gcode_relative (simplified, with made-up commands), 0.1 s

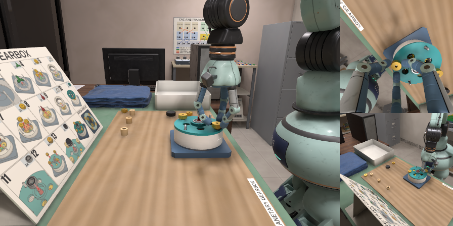R 267 186 98, 0 0 -100, 66 -75 0, 28, tips 0 -22 146, 19 10 145, -19 11 146. Base. Camera 286 726 288, 18 -93 -31, -98 -19 1

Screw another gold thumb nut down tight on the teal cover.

G91 G1 X0.0 Y0.0 Z0.0 A0.0 B0.0 C12.7 S30.3
